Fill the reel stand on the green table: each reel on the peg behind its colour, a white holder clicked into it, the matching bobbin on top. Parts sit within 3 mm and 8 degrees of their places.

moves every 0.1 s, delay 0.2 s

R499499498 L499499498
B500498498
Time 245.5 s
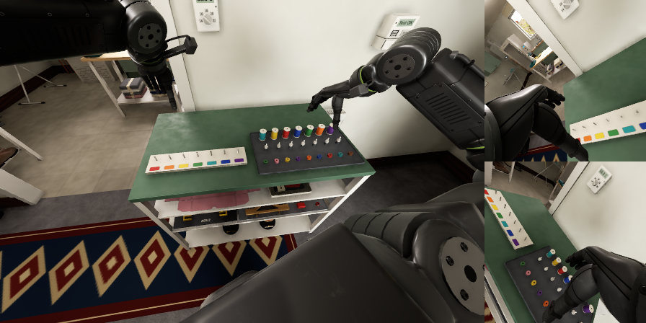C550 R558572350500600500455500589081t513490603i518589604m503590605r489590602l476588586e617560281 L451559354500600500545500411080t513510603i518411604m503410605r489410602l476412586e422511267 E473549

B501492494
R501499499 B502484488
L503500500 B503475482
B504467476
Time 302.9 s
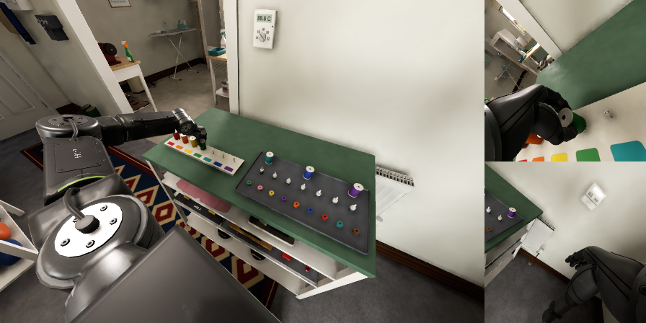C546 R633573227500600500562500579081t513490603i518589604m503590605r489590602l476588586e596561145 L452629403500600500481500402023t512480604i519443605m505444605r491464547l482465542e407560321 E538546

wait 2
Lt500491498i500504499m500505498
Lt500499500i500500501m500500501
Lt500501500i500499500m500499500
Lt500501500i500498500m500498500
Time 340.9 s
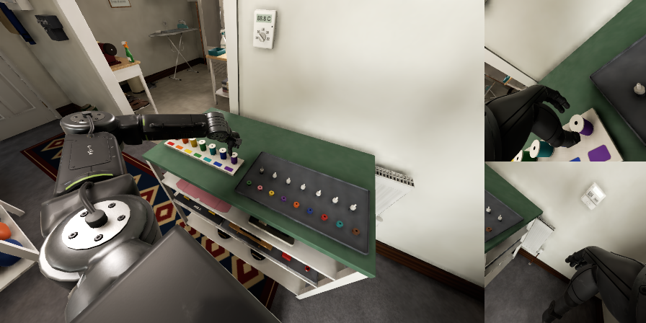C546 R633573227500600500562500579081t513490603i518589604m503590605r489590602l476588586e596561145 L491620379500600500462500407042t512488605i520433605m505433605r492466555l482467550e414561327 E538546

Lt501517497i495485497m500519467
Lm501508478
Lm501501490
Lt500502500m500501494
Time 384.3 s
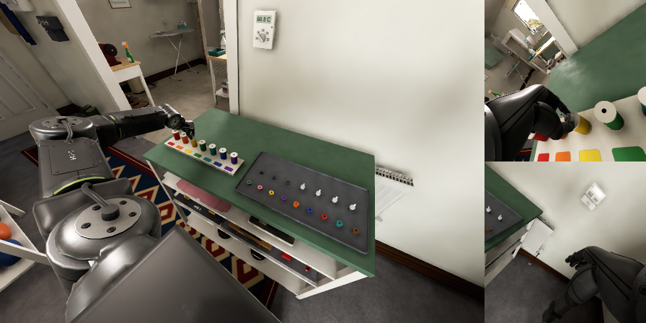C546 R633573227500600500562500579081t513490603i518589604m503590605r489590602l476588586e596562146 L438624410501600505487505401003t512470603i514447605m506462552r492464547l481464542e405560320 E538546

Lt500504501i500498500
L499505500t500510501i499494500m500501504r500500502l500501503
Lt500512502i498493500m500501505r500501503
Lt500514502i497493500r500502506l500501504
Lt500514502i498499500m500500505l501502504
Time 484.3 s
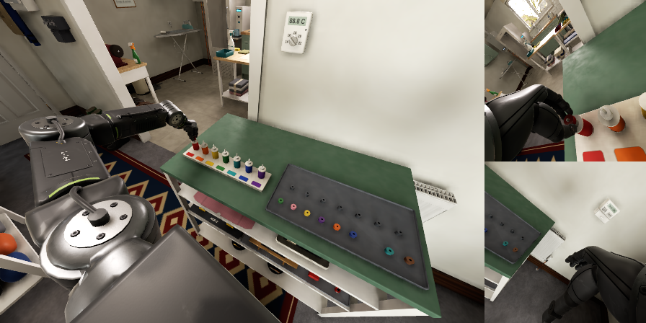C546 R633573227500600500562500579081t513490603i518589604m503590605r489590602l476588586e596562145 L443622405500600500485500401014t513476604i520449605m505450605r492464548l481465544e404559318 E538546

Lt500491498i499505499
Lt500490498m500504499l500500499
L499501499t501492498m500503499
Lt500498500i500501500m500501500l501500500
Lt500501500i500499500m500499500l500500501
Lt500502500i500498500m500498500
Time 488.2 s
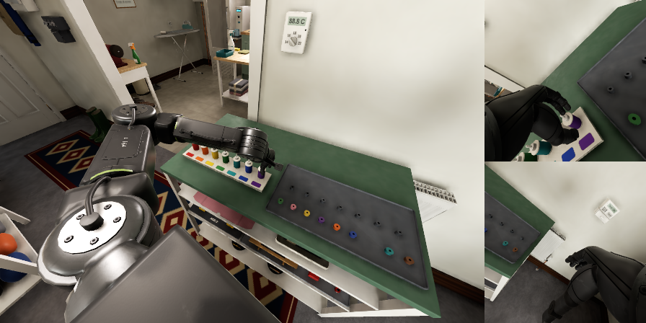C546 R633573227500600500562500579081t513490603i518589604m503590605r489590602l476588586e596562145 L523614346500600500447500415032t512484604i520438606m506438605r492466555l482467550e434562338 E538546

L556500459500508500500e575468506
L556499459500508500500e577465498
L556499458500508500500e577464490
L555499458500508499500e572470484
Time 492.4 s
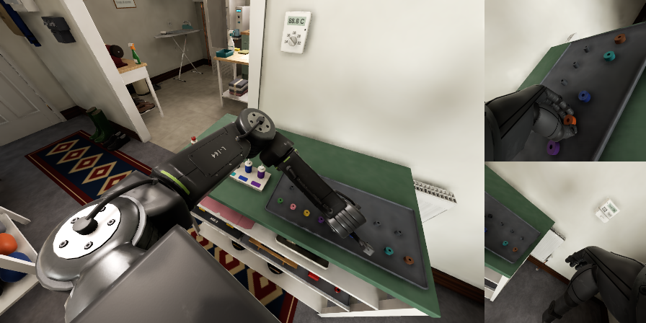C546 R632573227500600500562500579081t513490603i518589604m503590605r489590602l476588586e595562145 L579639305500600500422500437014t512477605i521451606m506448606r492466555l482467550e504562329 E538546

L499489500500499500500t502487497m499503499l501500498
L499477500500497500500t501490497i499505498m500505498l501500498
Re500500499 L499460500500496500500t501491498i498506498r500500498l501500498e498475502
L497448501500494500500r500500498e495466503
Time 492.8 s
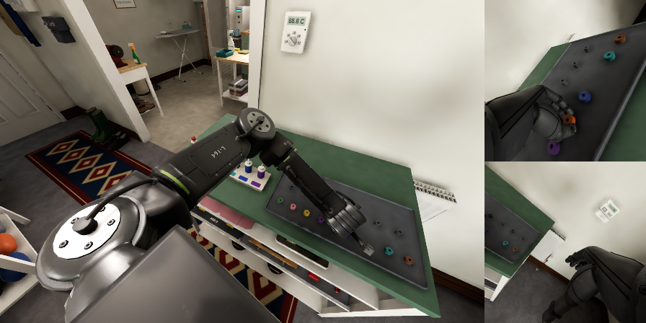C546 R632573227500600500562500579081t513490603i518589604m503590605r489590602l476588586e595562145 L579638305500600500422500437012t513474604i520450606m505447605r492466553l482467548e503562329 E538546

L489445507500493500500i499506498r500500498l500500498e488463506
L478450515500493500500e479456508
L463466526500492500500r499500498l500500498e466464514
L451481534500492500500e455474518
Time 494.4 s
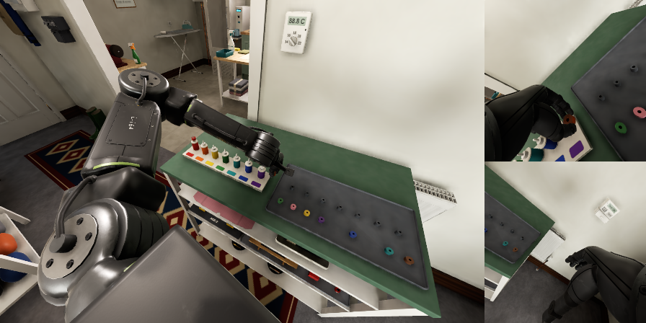C546 R633573227500600500562500579081t513490603i518589604m503590605r489590602l476588586e596561145 L525614345500600500448500415013t513475604i520451605m506448605r492466548l482466544e442545339 E538546

L442500541500492501500e448522475
L442500541500492501500
L442500541501492500500
L442500540501492500500
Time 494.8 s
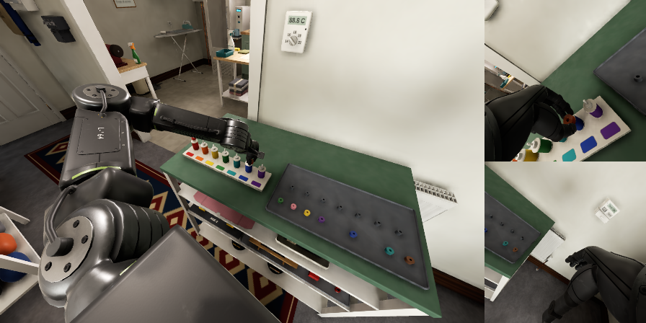C546 R633573227500600500562500579081t513490603i518589604m503590605r489590602l476588586e596561145 L508613357500600500455500411013t513475604i520451605m506448605r492466548l482466544e422550332 E538546

L443500540501493500500
L443499540500492501500
L443499541500492501500
L444499540500492500500
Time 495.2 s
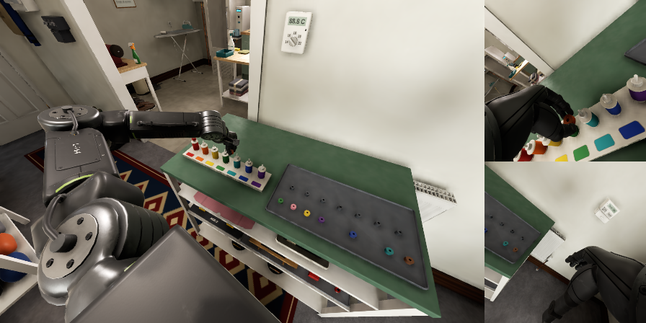C546 R633573227500600500562500579081t513490603i518589604m503590605r489590602l476588586e596561145 L486614374501600500464500407013t513475604i520451605m506448605r492466548l482466544e409556323 E538546

L446500539501493500500
L450501535501493500500
L459504529501494501500
L470506520501495501500
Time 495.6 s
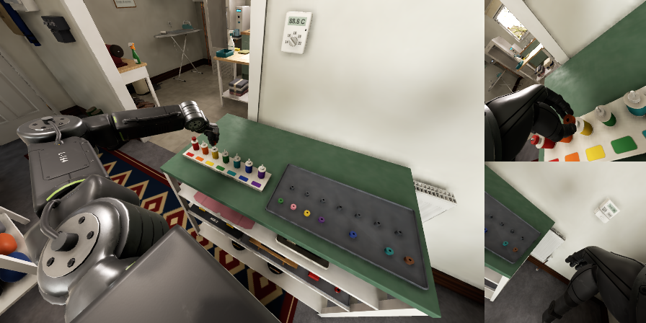C546 R633573227500600500562500579081t513490603i518589604m503590605r489590602l476588586e596561145 L467614388501600499473499404013t513475604i520451605m506448605r492466548l482466544e403559317 E538546

L483504511
hold
L498500500
hold
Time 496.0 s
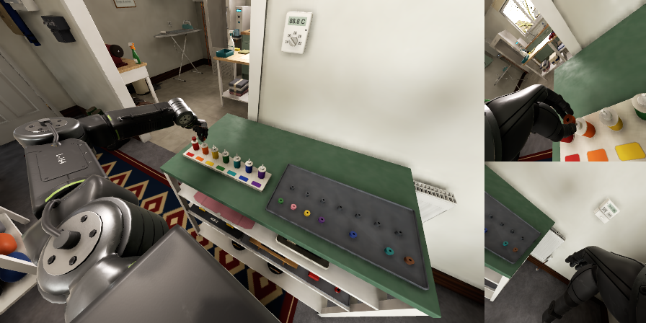C546 R633573227500600500562500579081t513490603i518589604m503590605r489590602l476588586e596561145 L456616396500600500479500402013t513475604i520451605m506448605r492466548l482466544e403559316 E538546

hold
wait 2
L501499499
L502499498
hold
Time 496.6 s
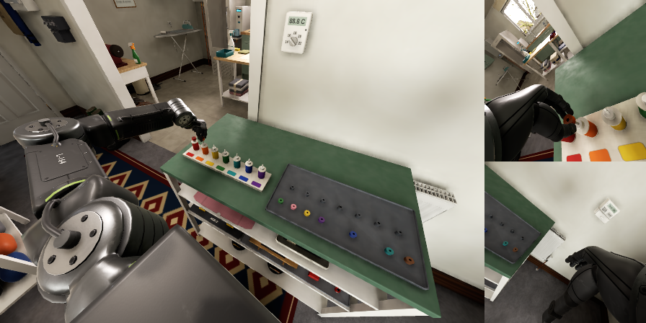C546 R633573227500600500562500579081t513490603i518589604m503590605r489590602l476588586e596561145 L455616397500600500479500402013t513475604i520451605m506448605r492466548l482466544e403559316 E538546

hold
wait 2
L499501500
L499503500
L499505500
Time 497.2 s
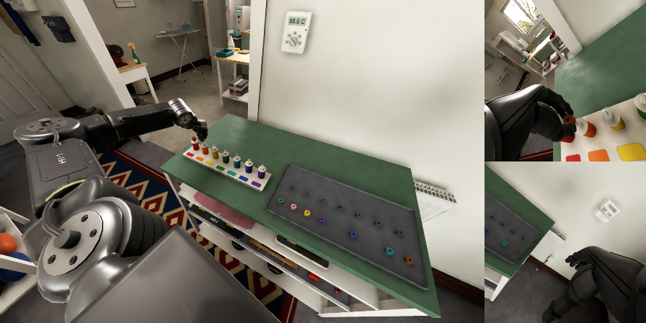C546 R633573227500600500562500579081t513490603i518589604m503590605r489590602l476588586e596561145 L456616397500600500479500402013t513475604i520451605m506448605r492466548l482466544e403559317 E538546

L499507499
L499509499
L500512499
L500512499
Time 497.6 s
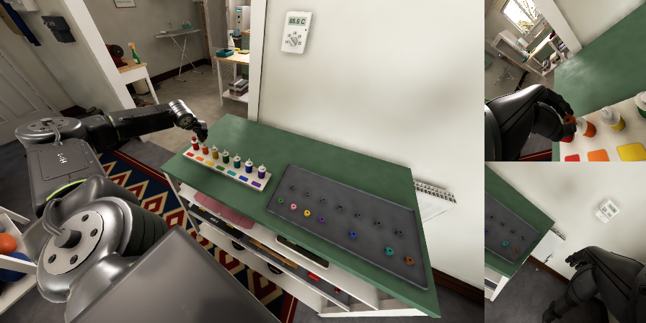C546 R633573227500600500562500579081t513490603i518589604m503590605r489590602l476588586e596561145 L456618397500600500479500402013t513475604i520451605m506448605r492466548l482466544e403559317 E538546

L500510499
hold
Lm499504499r500499499l500499499
hold
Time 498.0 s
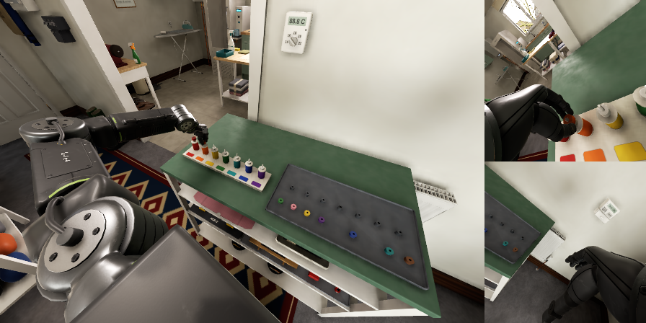C546 R633573227500600500562500579081t513490603i518589604m503590605r489590602l476588586e596561145 L456621397500600500479500402013t513475604i520451605m506448605r492466548l482466544e404559318 E538546

L498502500
hold
Lt501492498i499504499m500503499r500499500
Lt500497500i500502500m500501500
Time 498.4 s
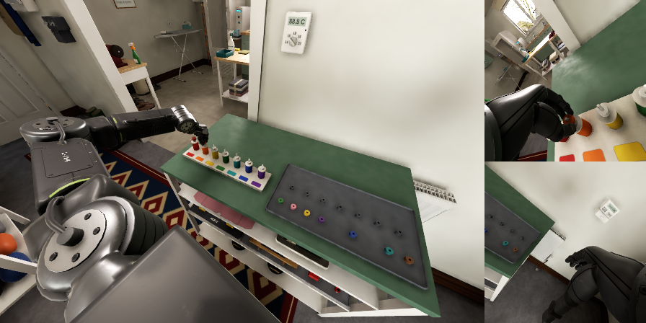C546 R633573227500600500562500579081t513490603i518589604m503590605r489590602l476588586e596561145 L456622397500600501479500402012t512475604i520451605m505448605r492465547l482465543e404559318 E538546

Lt500501500i500499500m500499500r500501500
Lt500501500i500499500m500499500r500501500
Lt500502500i500498500m500498500
Lt500502500i500497500m500497500
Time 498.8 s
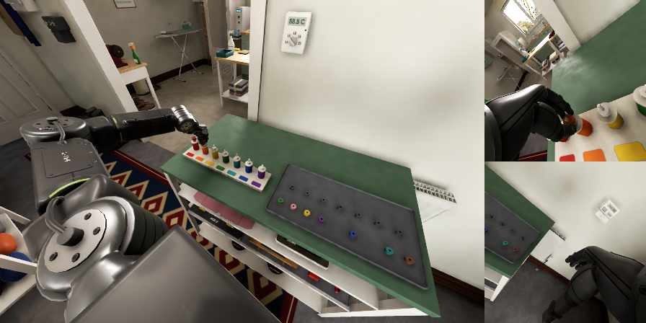C546 R633573227500600500562500579081t513490603i518589604m503590605r489590602l476588586e596561145 L456622397500600500479500402014t512476605i521450606m505448605r492464547l482465543e404559318 E538546

L500499499t500505500i500494500m500495500r500500501l500500501
Lt500507500i500490500m500493500
Lt500505500r500501505l500501503
Li499495500r500501504l501502504
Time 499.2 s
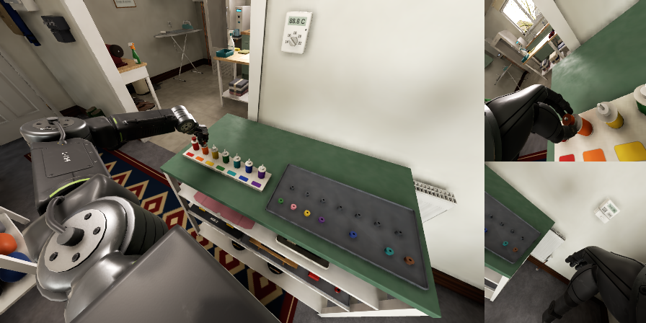C546 R633573227500600500562500579081t513490603i518589604m503590605r489590602l476588586e596561145 L455622397500600500479500402020t512478604i521447606m505444605r492465547l482465543e404559318 E538546

Lr499499504l501501505
Lr500500504
Lm500499500l500500503
hold
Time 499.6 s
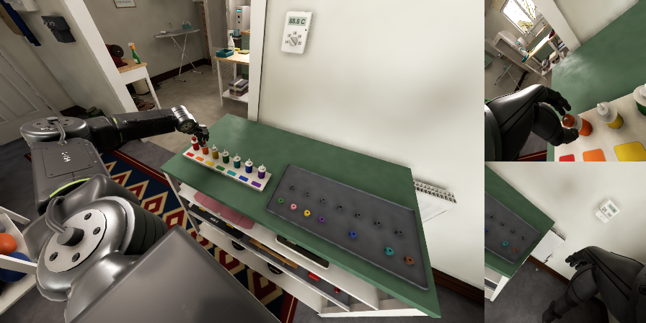C546 R633573227500600500562500579081t513490603i518589604m503590605r489590602l476588586e596561145 L456622397500600500479500402031t512483604i520439606m505439605r492466552l482467547e404559318 E538546

L499498499r500500501
L500490498500501500500
L503480496500502500500
L516476487500504500500
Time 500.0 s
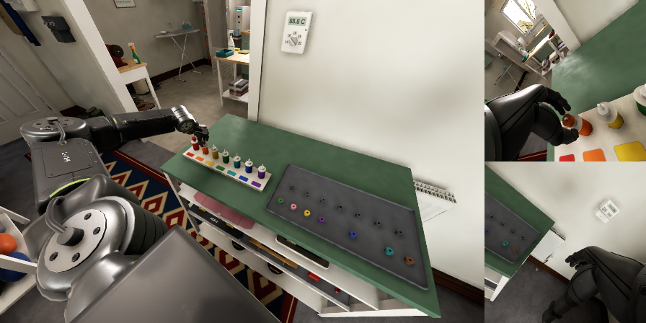C546 R633573227500600500562500579081t513490603i518589604m503590605r489590602l476588586e596561145 L456622397500600500479500402032t512484604i520439606m505438605r492466555l482467550e404559318 E538546

L531479476500506500500
L544487466500507500500
L551493460500507500500
L554497458500507499500
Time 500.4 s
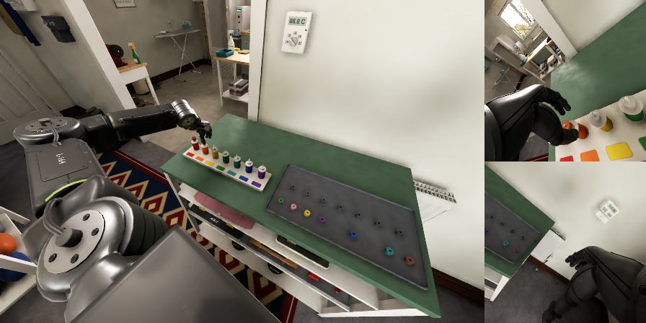C546 R633573227500600500562500579081t513490603i518589604m503590605r489590602l476588586e596561145 L460616393500600500475500403032t512484604i520439606m505438605r492466555l482467550e403559317 E538546

L555499457499508499500
L554500457499508499500
L554500457499508500500
Re501500500 L555499457500508500500e527492524
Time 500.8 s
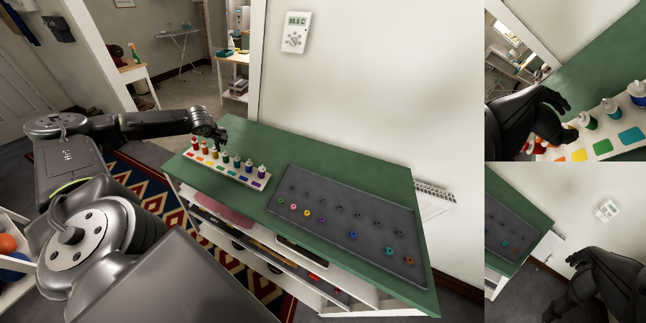C546 R633573227500600500562500579081t513490603i518589604m503590605r489590602l476588586e596561145 L480614378500600501466501406032t512484604i520439606m505438605r492466555l482467550e405558319 E538546

L555500457500508500500e532489526
L554499457500507499500
L554500457499507500500
L554500457499507500500
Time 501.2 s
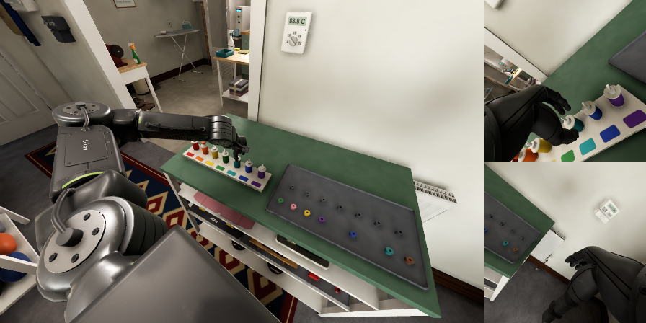C546 R633573227500600500562500579081t513490603i518589604m503590605r489590602l476588586e596561145 L497614365500600501458501409032t512484604i520439606m505438605r492466555l482467550e414556327 E538546

L554499457499508500500
L554499457500508499500e557493522
L554499457500508499500e560493519
L554500457500508499500e564490515
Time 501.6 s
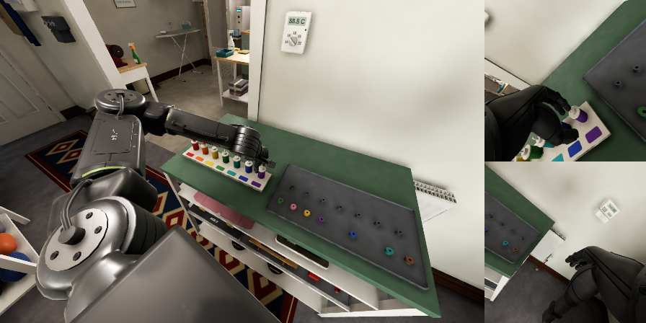C546 R633573227500600500562500579081t513490603i518589604m503590605r489590602l476588586e596561145 L518614348499600500450500414032t512484604i520439606m505438605r492466555l482467550e430553336 E538546

L554500457499508499500e569485509
L554500458499508500500e574478502
L553500458500507500500e574475496
L552506459500507500500e573481490
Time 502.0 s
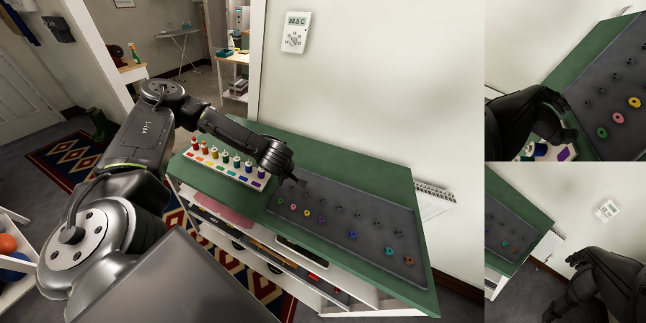C546 R633573227500600500562500579081t513490603i518589604m503590605r489590602l476588586e596561145 L535614335500600500443500418032t512484604i520439606m505438605r492466555l482467550e453550342 E538546

L548514461500507499500e567495487
L534529472500507499500e548513491
L517543485500507499500e528526496
L503545496500506499500
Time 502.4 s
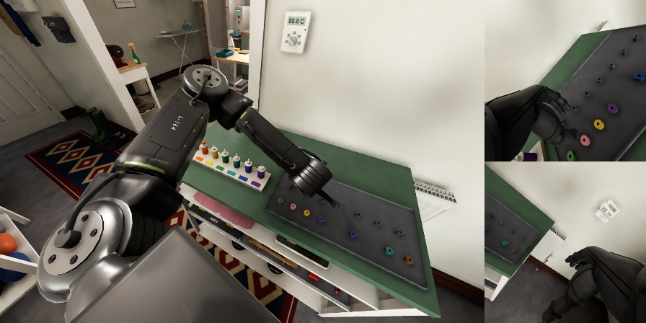C546 R633573227500600500562500579081t513490603i518589604m503590605r489590602l476588586e595561145 L555617319499600500435500424032t512484604i520439606m505438605r492466555l482467550e478543340 E538546

L498538501500505499500e502529502
L497523501e498522502
L498511500
hold
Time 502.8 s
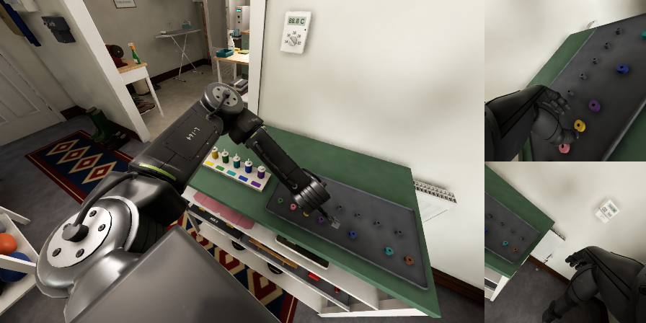C546 R632573227500600500562500579081t513490603i518589604m503590605r489590602l476588586e595561145 L558631317500600500430500429032t512484604i520439606m505438605r492466555l482467550e485552338 E538546

hold
hold
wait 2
L498499501
hold
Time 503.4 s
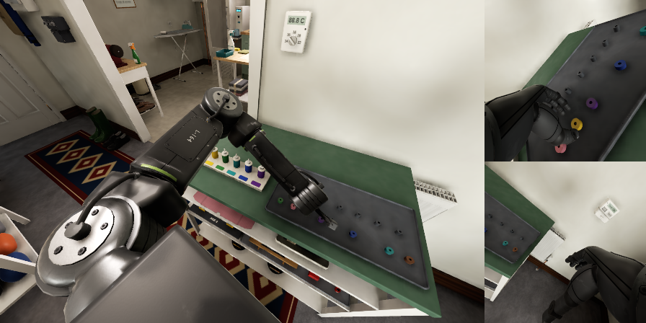C546 R633573227500600500562500579081t513490603i518589604m503590605r489590602l476588586e595561145 L558632317500600500430500429032t512484604i520439606m505438605r492466555l482467550e485554339 E538546

L497499501
hold
L498500500
hold
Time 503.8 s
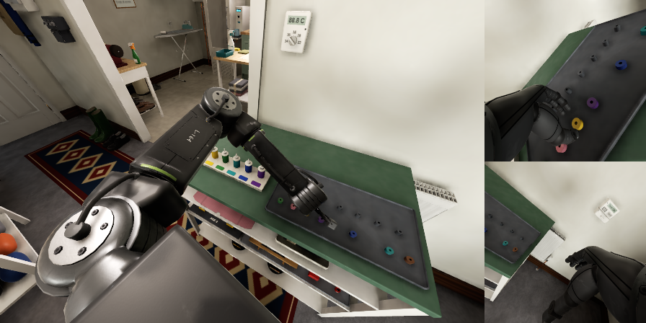C546 R633573227500600500562500579081t513490603i518589604m503590605r489590602l476588586e595561145 L557632317500600500430500429032t512484604i520439606m505438605r492466555l482467550e484554339 E538546

hold
L499506500
L499513500
L499517500
L498515500
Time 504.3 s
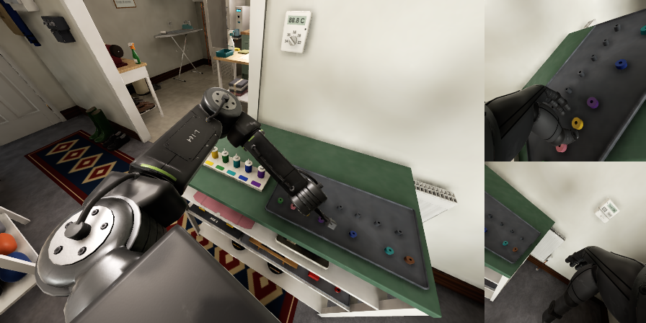C546 R633573227500600500562500579081t513490603i518589604m503590605r489590602l476588586e595561145 L557633318500600500430500429032t512484604i520439606m505438605r492466555l482467550e484555339 E538546

L498509500
hold
hold
L499500500
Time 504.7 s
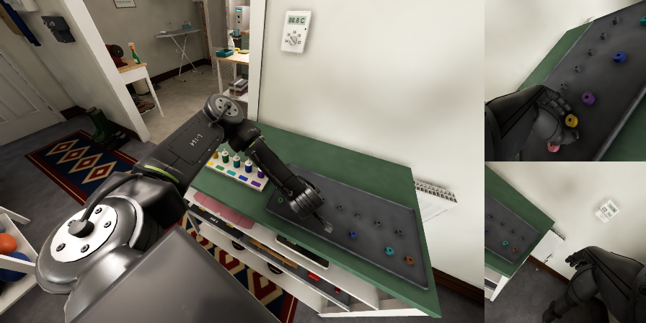C546 R633573227500600500562500579081t513490603i518589604m503590605r489590602l476588586e595561145 L557638318500600500430500429032t512484604i520439606m505438605r492466555l482467550e485558339 E538546

hold
Lt501497500i500504500m500502500
Lt501495500i500506500m500505500
Li500506500
Lt500495500i500507499m500505500
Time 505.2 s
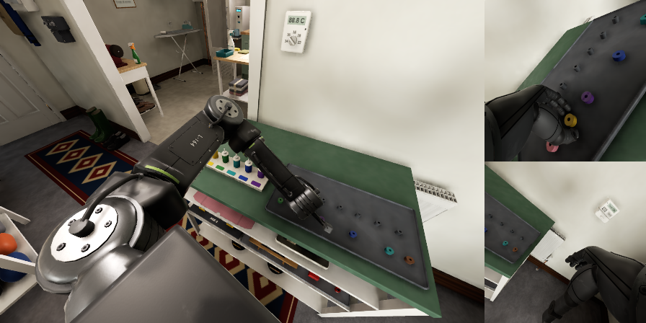C546 R633573227500600500562500579081t513490603i518589604m503590605r489590602l476588586e595561145 L557639318500600500430500429030t512482604i520441606m505439605r492466555l482467550e485559339 E538546

Lt500496500i500506499m500505500
Lt500496500i500506500
Lt500496500m500505500
Lt500501500i500499500m500505500
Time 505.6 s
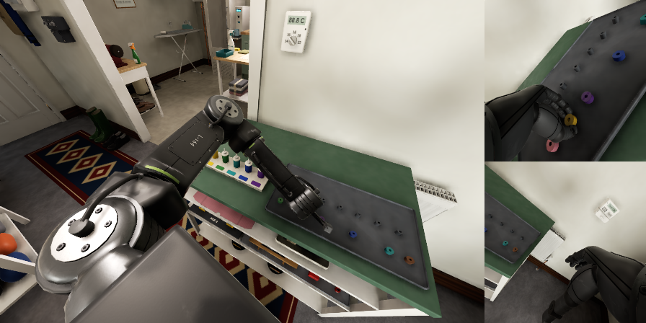C546 R633573227500600500562500579081t513490603i518589604m503590605r489590602l476588586e595561145 L557639318500600500430500429017t513477605i520448605m505445605r492466555l482467550e485559339 E538546

hold
Lm500505500
Lm500505500
Lt500498500m500501500
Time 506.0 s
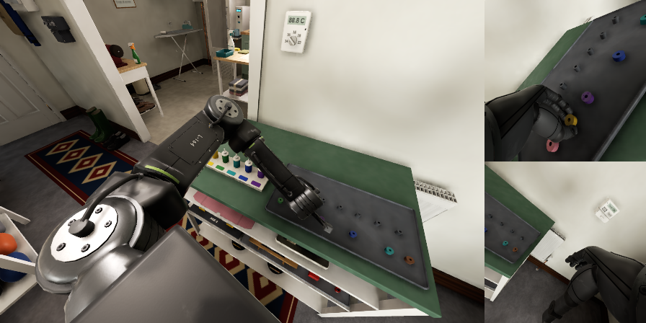C546 R633573227500600500562500579081t513490603i518589604m503590605r489590602l476588586e595561145 L557639318500600500430500429016t513478605i520448605m505450605r492466555l482467550e485559339 E538546

Lt500492499i500503500m500501499
Li500503499r500500498l500500498
L499498499i500503499m500502498
L499489499500499500500i499504499m500504498r500500497
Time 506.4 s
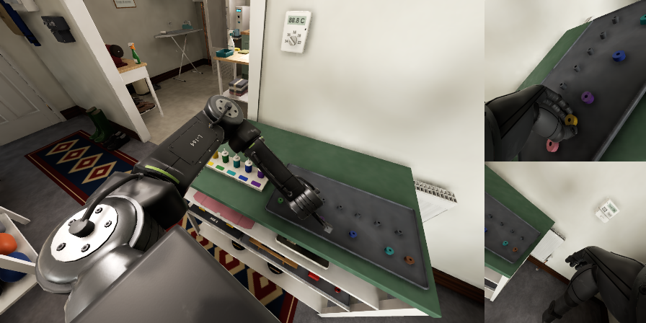C546 R633573227500600500562500579081t513490603i518589604m503590605r489590602l476588586e595561145 L557639318500600500430500429014t513477605i520448606m505451606r492466555l482467550e485559339 E538546

L499477500500498500500t500493498m500505498l501500498e499486500
L499461500500496500500t501492498i499504499r500500498e496475501
L497450501500495500500r500500498l501500498e493467501
L490446506500494500500t501491498r500500498l500500498e484463502
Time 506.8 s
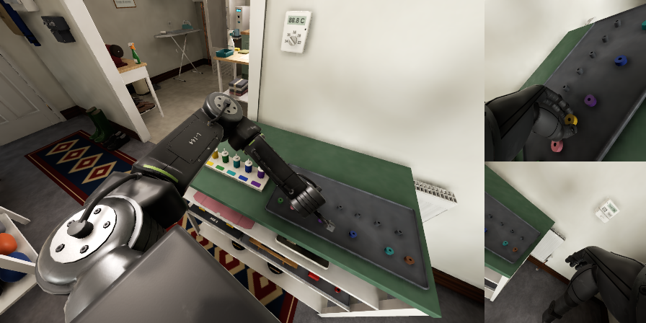C546 R633573227500600500562500579081t513490603i518589604m503590605r489590602l476588586e595561145 L557636317500600501430500428013t513476605i520449605m505452605r492466552l482467548e485557339 E538546

L481449514500493500500t501490497i499505498m500505498r500500498e478457500
L466464525500493500500t500489497r500500498l500499498e461463503
L455479534500492500500t500488497e449477505
L447492540499493500500r500499498
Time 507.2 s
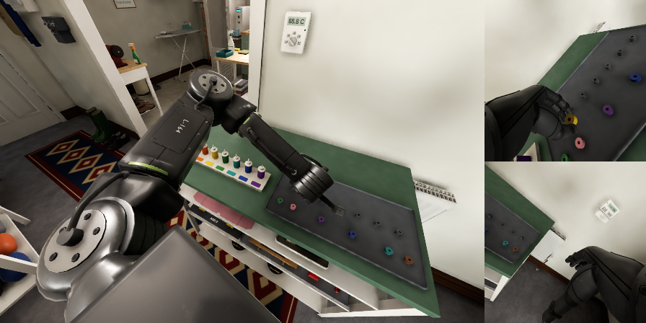C546 R632573227500600500562500579081t513490603i518589604m503590605r489590602l476588586e595561145 L554617320500600501436501423012t513476605i520449605m505452605r492466550l482467545e480545339 E538546

L444498543499492501500t501489497l500499499
L444500543500493501500
L445500542500493501500
L445500541500493500500m499506498r499499499
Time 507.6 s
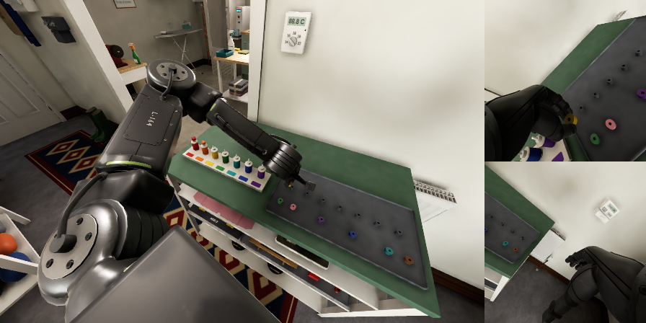C546 R633573227500600500562500579081t513490603i518589604m503590605r489590602l476588586e595561145 L537614334500600500443500418012t513476605i520449605m505452605r492465548l482466544e460541341 E538546

L445500542500492500500
L445500542501492500500e438521481
L445499542501493501500e444523478
L445500542500493501500
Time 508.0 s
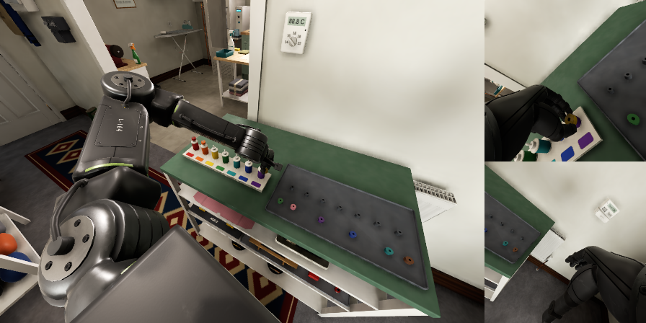C546 R633573227500600500562500579081t513490603i518589604m503590605r489590602l476588586e595561145 L518614349501600500450500413012t513476605i520449605m505452605r491464547l482465543e437545338 E538546

L445499542500493501500
L445500542500492500500
L445500542501492500500
L445500542501492500500
